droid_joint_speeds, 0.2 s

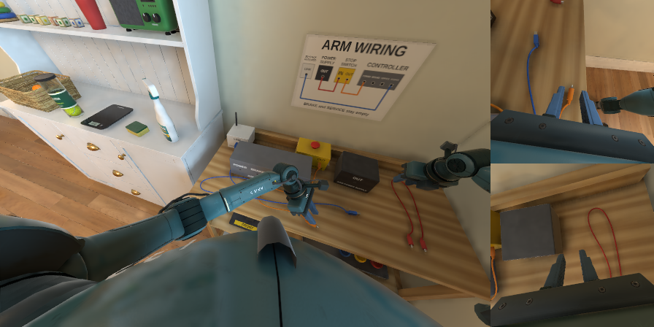R joints 36 69 -44 85 63 -59 26, 518 -498 138, 42 -9 -90, -21 -98 0, 27. L joints 39 -7 -60 64 -116 70 -62, 380 -193 60, -23 -60 -77, -93 36 0, 30. Torso joints 486. Base. Camera 107 11 611, 66 9 -75, 13 -99 0

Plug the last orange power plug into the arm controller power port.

[0.00, 0.00, 0.00, 0.00, 0.00, 0.00, 0.00, 0.75, -0.05, -0.08, -0.05, -0.21, -0.01, -0.14, -0.13, 0.73, 0.000, 0.000, 0.000, 0.00]
